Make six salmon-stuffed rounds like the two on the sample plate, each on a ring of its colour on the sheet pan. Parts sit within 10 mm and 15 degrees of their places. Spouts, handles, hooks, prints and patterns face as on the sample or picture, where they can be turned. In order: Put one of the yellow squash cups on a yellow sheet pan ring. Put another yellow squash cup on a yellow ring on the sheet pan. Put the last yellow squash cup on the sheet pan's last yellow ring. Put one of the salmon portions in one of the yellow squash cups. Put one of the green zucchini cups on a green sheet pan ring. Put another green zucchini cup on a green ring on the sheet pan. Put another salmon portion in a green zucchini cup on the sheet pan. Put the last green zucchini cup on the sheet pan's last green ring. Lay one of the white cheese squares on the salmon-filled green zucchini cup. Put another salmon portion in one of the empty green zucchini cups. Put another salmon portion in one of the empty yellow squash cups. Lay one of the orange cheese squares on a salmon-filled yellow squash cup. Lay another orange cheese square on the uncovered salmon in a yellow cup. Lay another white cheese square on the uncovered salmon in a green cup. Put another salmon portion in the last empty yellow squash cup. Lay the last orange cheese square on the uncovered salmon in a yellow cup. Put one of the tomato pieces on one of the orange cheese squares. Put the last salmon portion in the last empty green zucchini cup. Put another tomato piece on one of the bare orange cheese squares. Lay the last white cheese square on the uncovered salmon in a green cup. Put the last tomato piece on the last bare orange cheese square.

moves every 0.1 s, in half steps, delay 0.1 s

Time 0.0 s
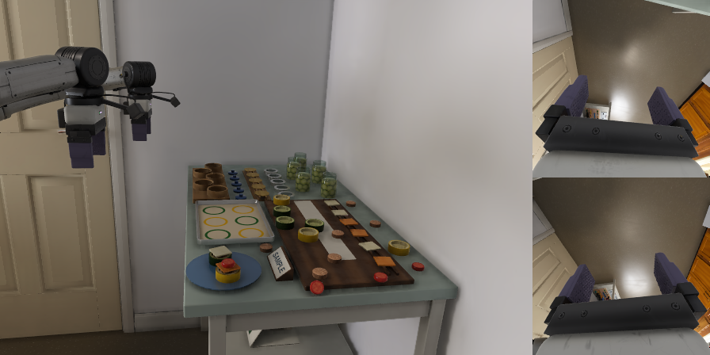C517 R412558450500600500514500401094e375525378 L409567553500600500514500401094e347533605

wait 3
Re500496498 Le500496502
R500502500e500492498 L500502500e500492502
Re502490496 Le500490502
Re502490496 Le500490502
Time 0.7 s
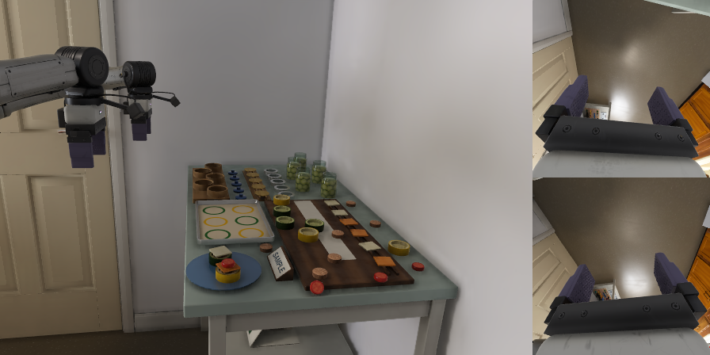C517 R412558450500600500514500401094e375524378 L409567553500600500514500401094e347532605

Re502486496 Le500488504
Re502486496 Le500486504
Re502484496 Le500484504
Re502482496 Le500482504
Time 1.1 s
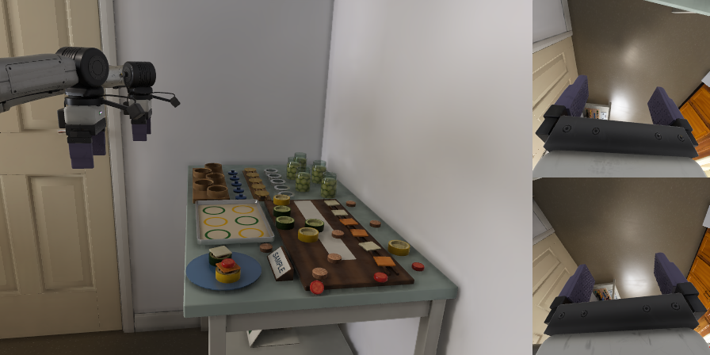C517 R412558450500600500514500401094e375522377 L409567553500600500514500401094e347529606

Re502480496 Le502480504
Re502478496 Le502478504
Re502476496 Le502478504
Re502476496 Le502476502
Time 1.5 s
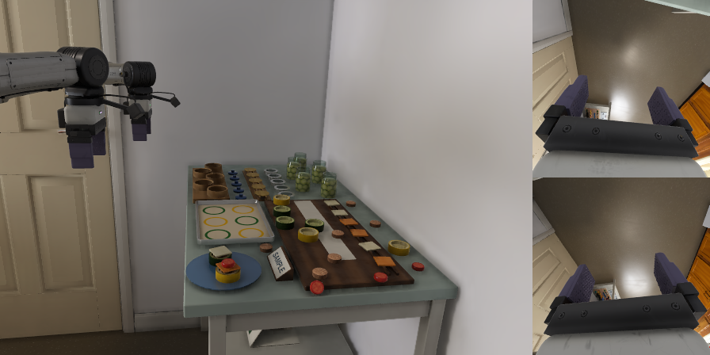C517 R412558450500600500514500401094e376518377 L409567553500600500514500401094e347525607

Re502476496 Le502476502
Re502476498 Le502476502
Re502478498 Le502478502
Re502480498 Le502480502
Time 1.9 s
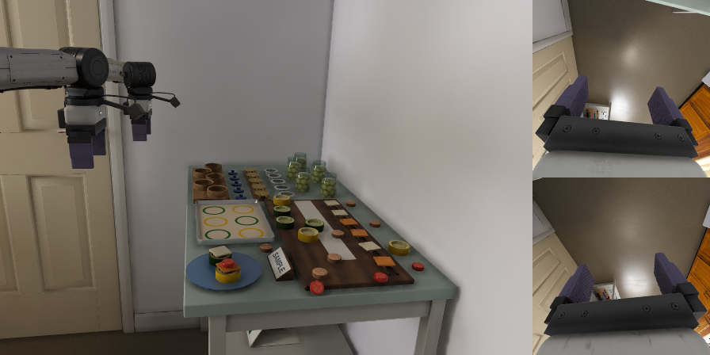C517 R412558450500600500514500401094e376513376 L409567553500600500514500401094e348521607

Re504480498 Le502480500
Re504476498 Le502476500
Re504474500 Le502474500
Re504474500 Le502474500
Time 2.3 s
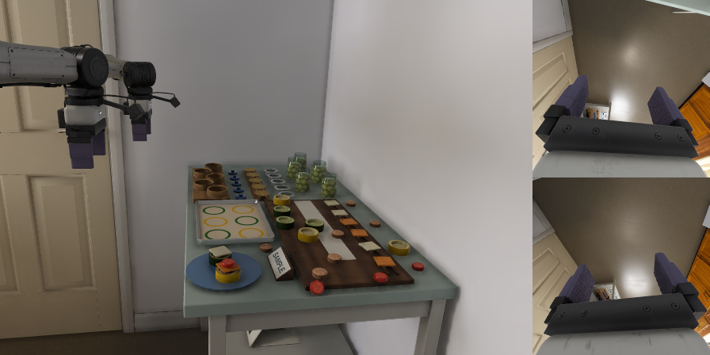C517 R412558450500600500514500401094e377508376 L409567553500600500514500401094e348516607

Re504474500 Le502474498
Re504472500 Le502474498
Re504474502 Le502474498
Re504474502 Le502476498
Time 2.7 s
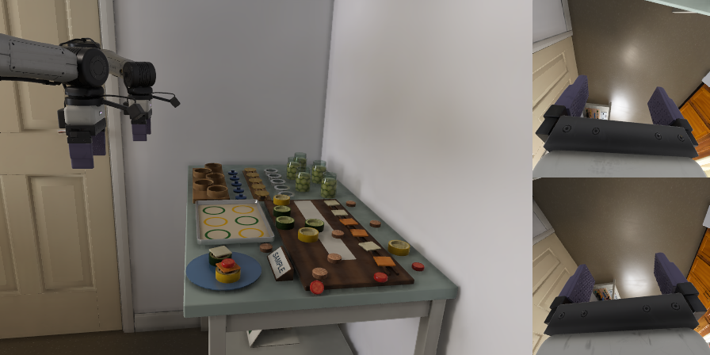C517 R412558450500600500514500401094e378503376 L409567553500600500514500401094e348511607

Re504476502 Le502476498
Re502480502 Le500480498
Re502484502 Le502484496
hold
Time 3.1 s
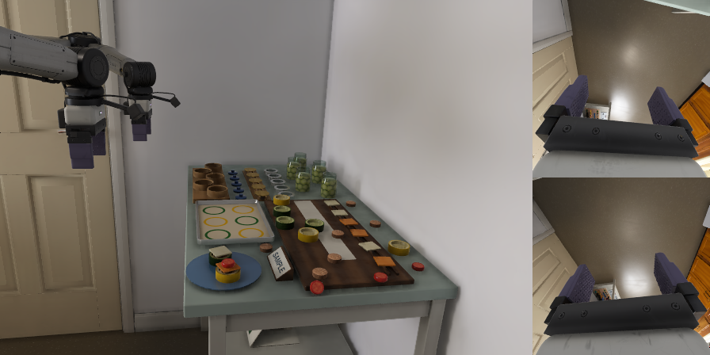C517 R412558450500600500514500401094e379498377 L409567553500600500514500401094e349506607

R500496500e502484502 L500496500e500484498
Re504486504 Le500486500
hold
Re500496500 Le500494500
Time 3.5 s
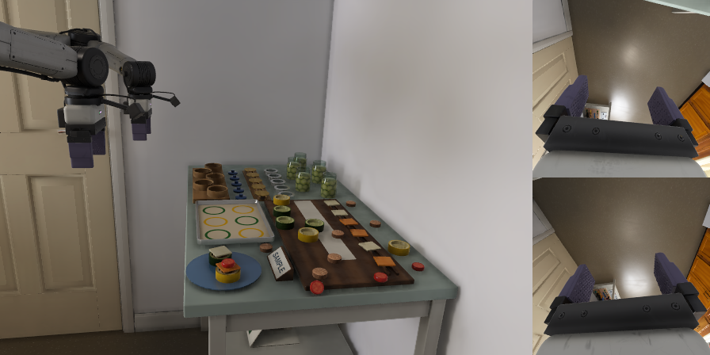C517 R412558450500600500514500401094e379495377 L409567553500600500514500401094e349503606

Re500496500 Le500492500
hold
hold
hold
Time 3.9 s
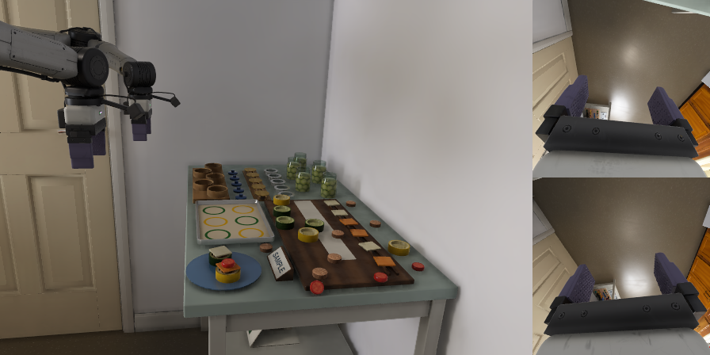C517 R412558450500600500514500401094e379494377 L409567553500600500514500401094e349502606

hold
R490508499 L493504491
R478520498 L482510482
R464536494 L467520470
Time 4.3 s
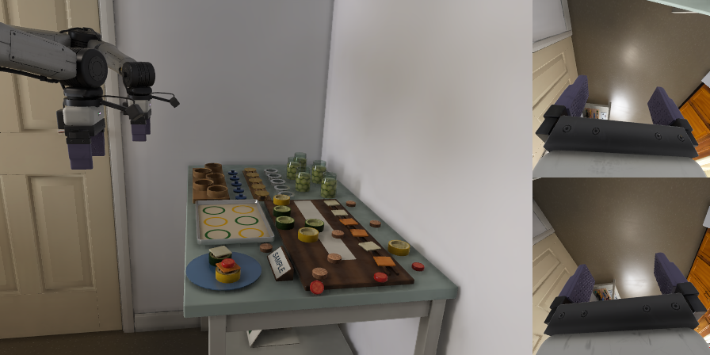C517 R410559450500600500514500401094e379494377 L408567552500600500515500401094e349502606

R454546493 L458524463
R443558492 L448530454
R437562491 L443532450
R443556490 L448530454
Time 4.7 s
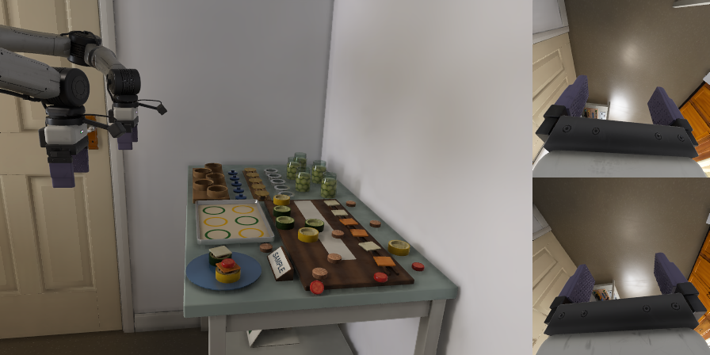C517 R400569448500600500514500401094e377499374 L399573544500600500514500401094e349505606

R458540494 L461522466
R478522498 L480512482
hold
L500500500
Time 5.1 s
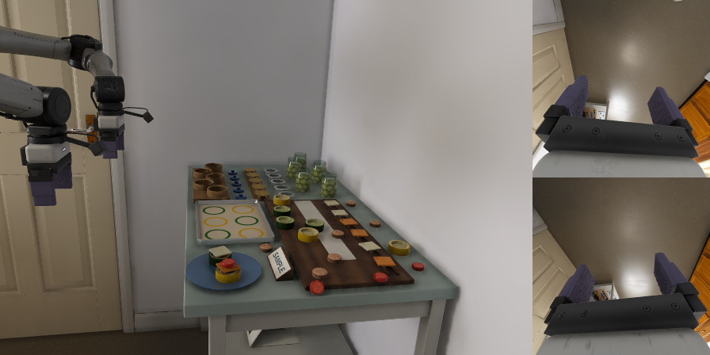C517 R393577447500600500514500401094e375504372 L392577538500600500514500401094e350508605

hold
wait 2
B502500500
B506500501
B513500501
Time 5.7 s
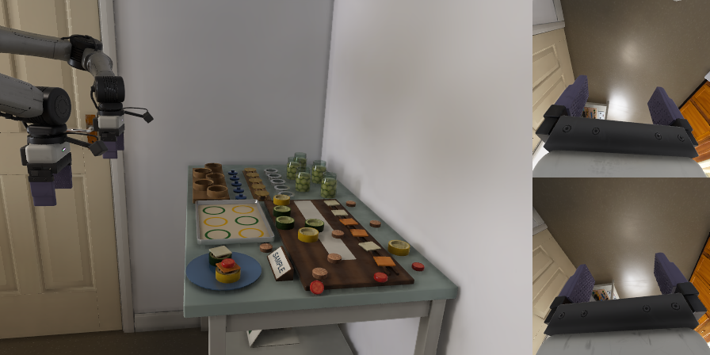C517 R393577447500600500514500401094e376504372 L392577538500600500514500401094e350508605

B521500502
R502498500 B529501503
B536501504
B542500504
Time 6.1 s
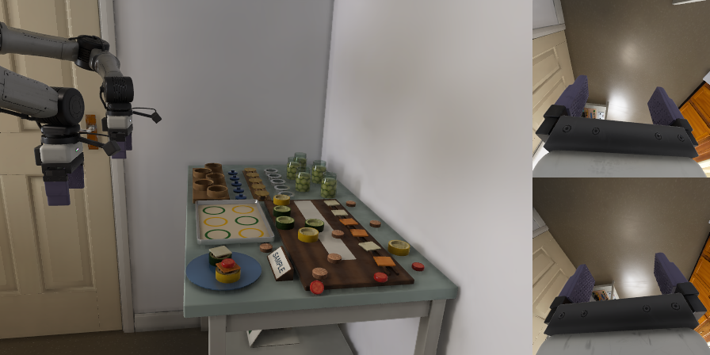C517 R401577449500600500515500401094e384504374 L399577540500600500515500401094e357508606

B548500504
B554501505
B559501506
B563500506
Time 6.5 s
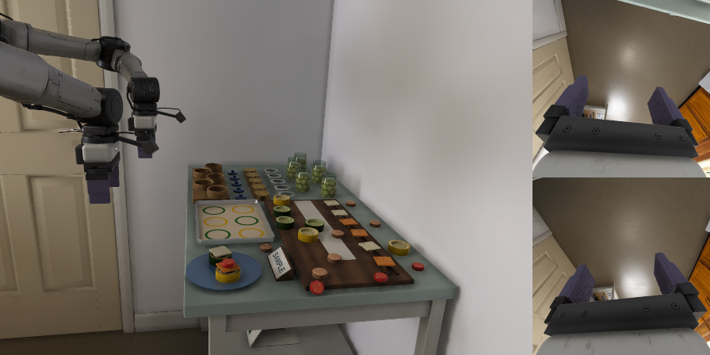C517 R420577454500600500516500401094e404504378 L417577544500600500516500401094e374508610

B567499506
B571499507
B573499508
B575499508
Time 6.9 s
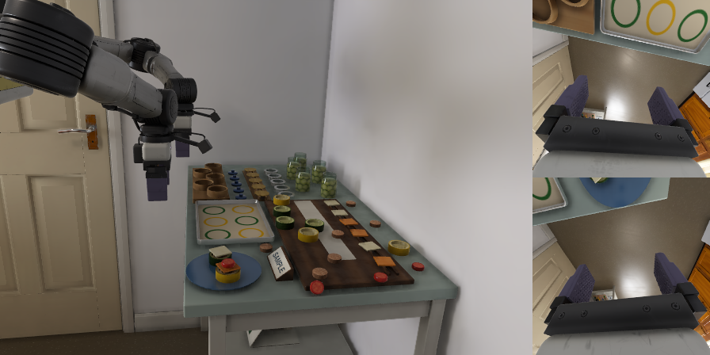C517 R447576460500600500518500402094e433504384 L443577551500600500518500402094e399508616

B576499507
B577498507
B577497507
B576497507
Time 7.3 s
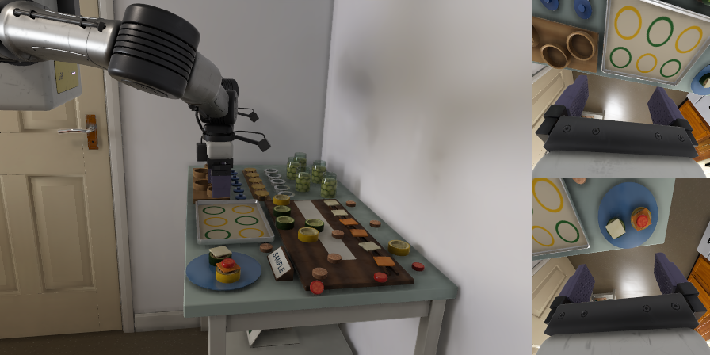C517 R479576468500600500520500402094e466504391 L473577559500600500520500402094e427508622

B574497507
B572496507
B568496507
B564496507
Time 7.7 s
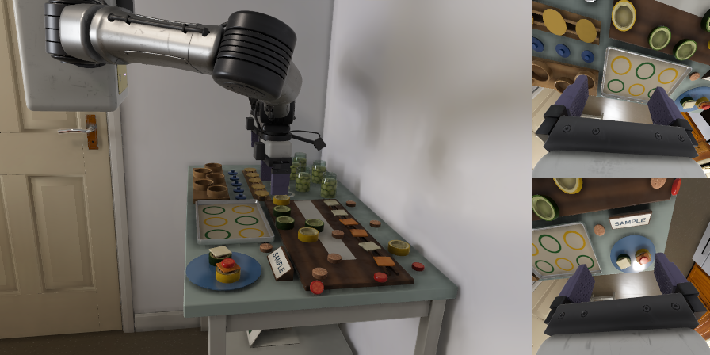C517 R510576475500600500522500402094e498504398 L502577566500600500522500402094e455508628

B560496506
B555496505
B550497505
B544497504
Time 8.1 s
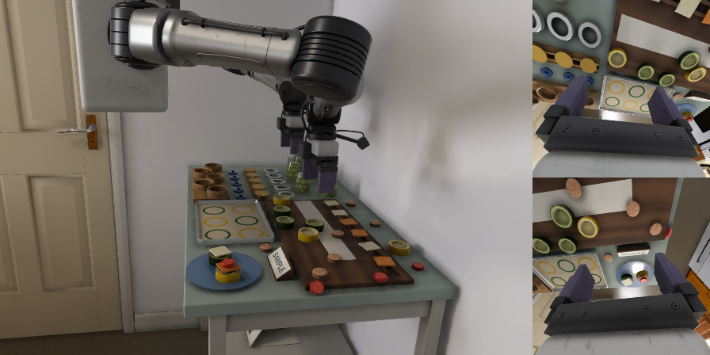C517 R535576481500600500524500403094e525504404 L526576571500600500524500403094e477508633

B537497504
B530497503
B523498502
B517499501
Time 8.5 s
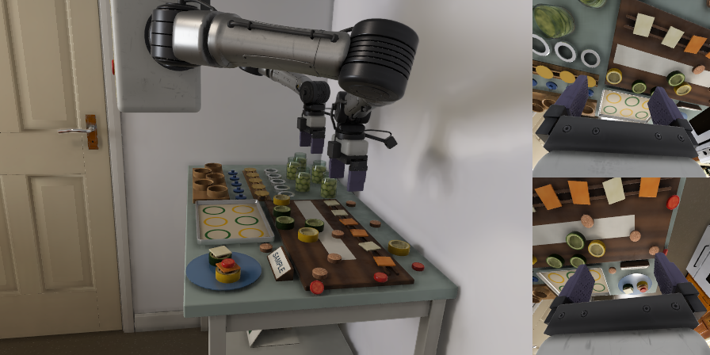C517 R551576485500600500525500403094e541504408 L541576575500600500525500403094e491508637

B509499501
hold
hold
hold
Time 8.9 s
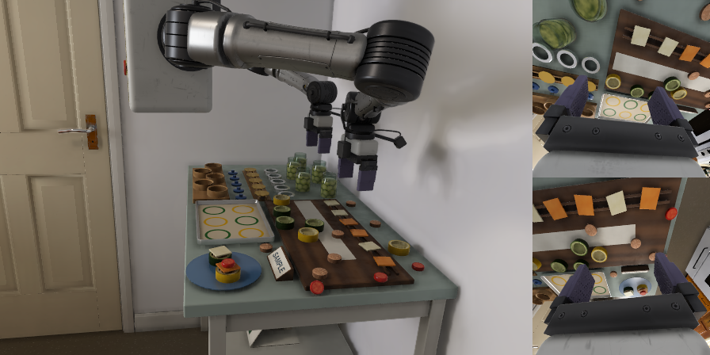C517 R556576486500600500525500403094e546504409 L545576576500600500525500403094e496508637

hold
hold
hold
hold
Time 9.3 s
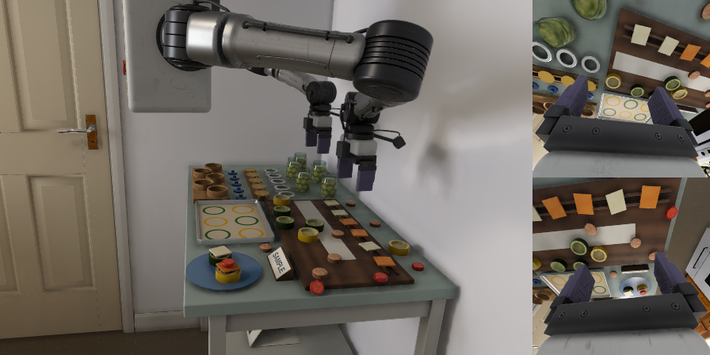C517 R555576486500600500525500403094e546504409 L545577576500600500525500403094e495508637

R510508503
R521518506
R535532510500502498500
R547542511500504498497
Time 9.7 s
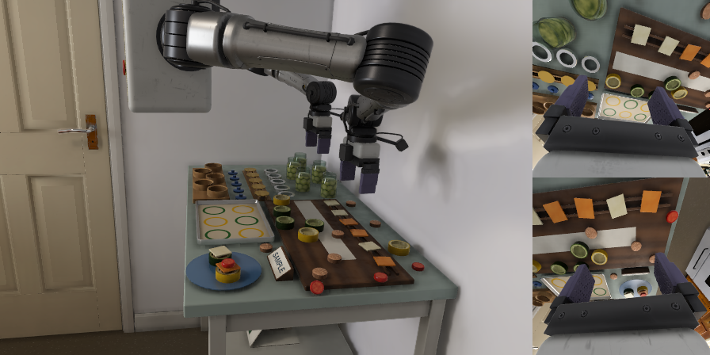C517 R558579487500600500525500403094e547505410 L545577576500600500525500403094e495508638

R559554514500504498500
R569558517500506496500
R572564520500506496500
R574566520500506496497
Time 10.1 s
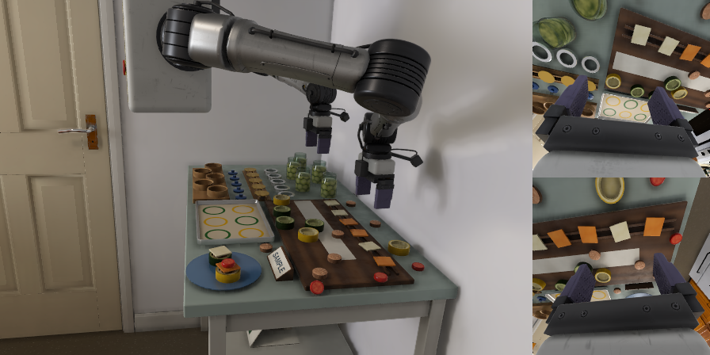C517 R571590490502600500521500402091e549510416 L545577576500600500525500403094e495508637

R574568520501506494500
R573568518501506494497
R567572517500506496500
R557572516502506496497
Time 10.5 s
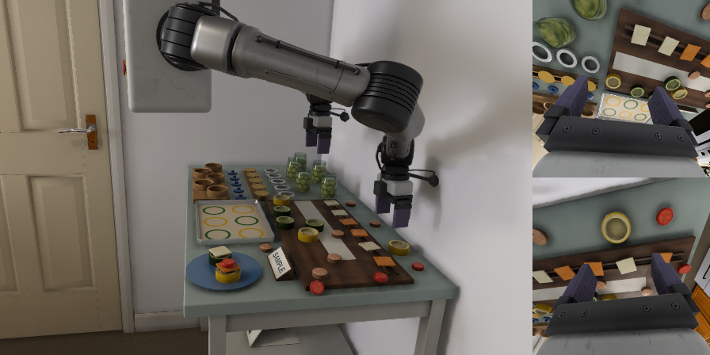C517 R586604494504600500517499402085e551519427 L545577576500600500525500403094e495508637

R539564510502504496500
R522552504500502496497
R510530501
R502510502500500498497
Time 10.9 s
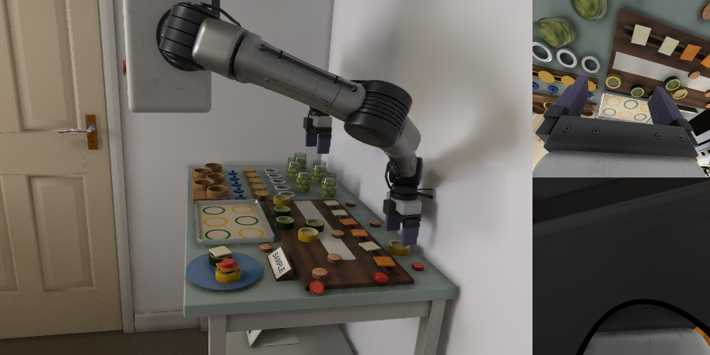C517 R593616496506600501515500401079e551527437 L545577576500600500525500403094e495508637

R500500500
R500500498500502500497
R500500500
R500502500500500500497
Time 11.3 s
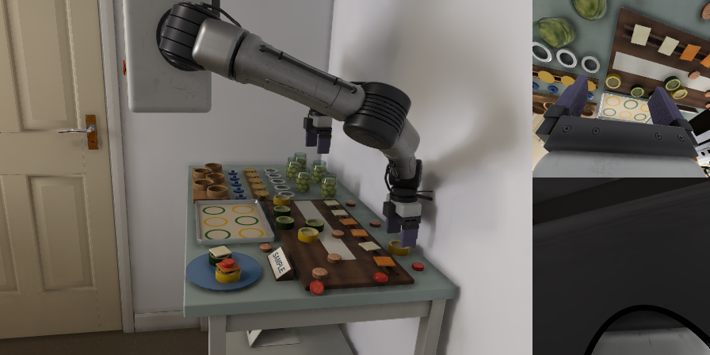C517 R593617496507600501514500401073e551528437 L545577576500600500525500403094e495508637

R500514502
R500528500500500500497
R500532500
R500526500500500500497
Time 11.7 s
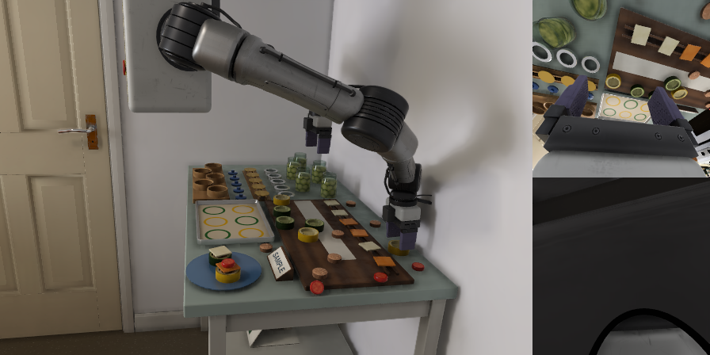C517 R593620496507600501514500401067e550530439 L545577576500600500525500403094e495508638

R500518500
R500512500500500500497
R500508500
R500502500500500500497
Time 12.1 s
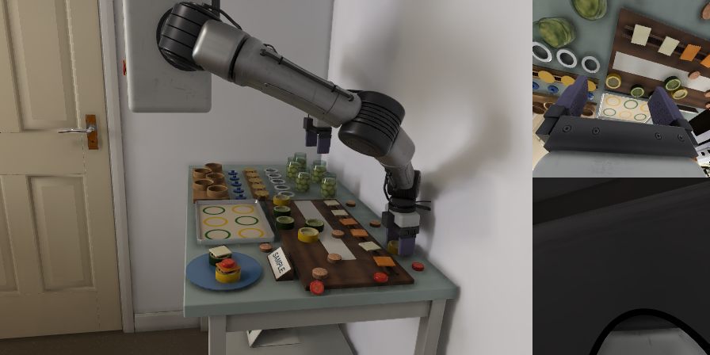C517 R593624496507600501514500401061e550533440 L545577576500600500525500403094e495508638

R500500500
R500500500500500500497
R500500500
hold
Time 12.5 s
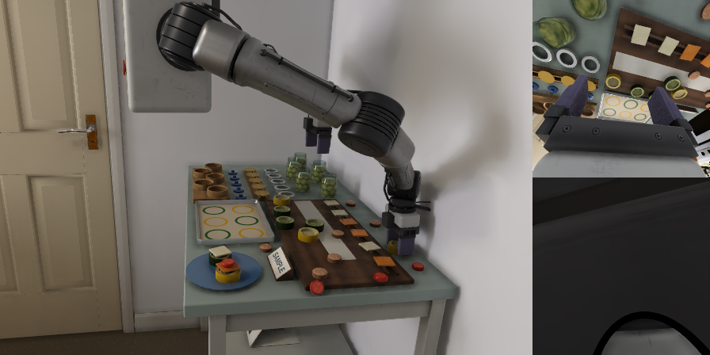C517 R593624496507600501514500401055e550533441 L545577576500600500525500403094e495508638

R500500500500500500497
hold
R500500500500500500496
R500498500500500500509 L498500500
R500486500500500500497 L492500499
R498468500500500500496 L484500496
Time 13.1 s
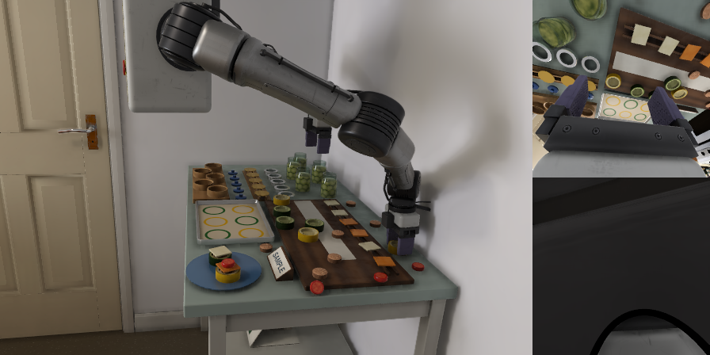C517 R593624496506600501514500401053e550533441 L544577576500600500525500403094e495508638

R486450503500500498509 L472500495
R469440507e510456467 L463500492500502500497
R436448511e508458467 L453500491
R412460517500500502497 L447500490500504500500
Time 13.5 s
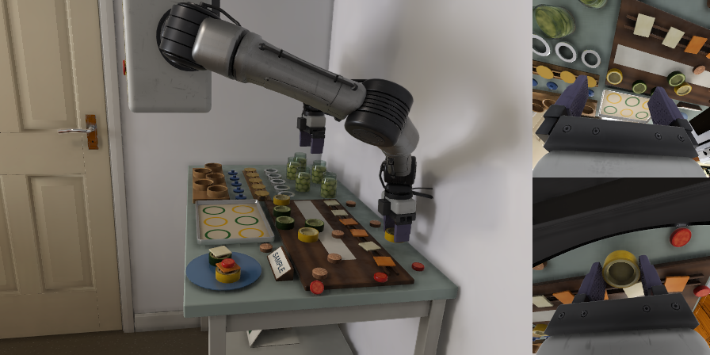C517 R589614497508600501514500401052e551527436 L538577575500600500524500403094e494508639

R391478521500500502509 L441500490500504500500
R385490522 L439504490500504500497
R385498522500500502509 L445512490
R385500522 L453526491500504502497
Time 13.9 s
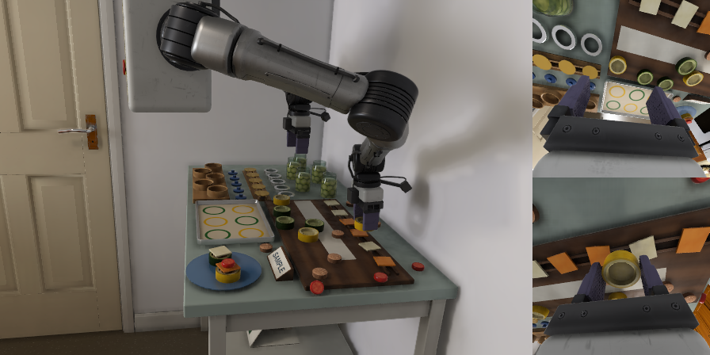C517 R567609501507600501514500401053e551523430 L526577573501600500522500402089e490509642

R385500522 L465540492
R383502522 L476552496500504500497
R385502522 L484560498500504500500
R385500522 L490560499500504500497
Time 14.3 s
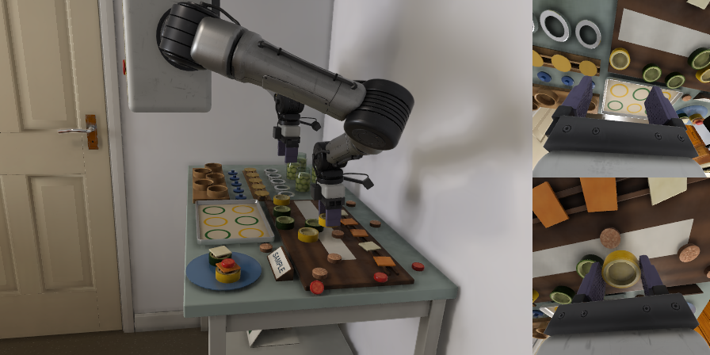C517 R543609505507600501514500401054e550527431 L520586572500600500520500402083e488514642

R385500522 L492560499
R385500522 L494560497500504500497
R385502522 L496560500e503526490
R387504520 L498560500500504500497
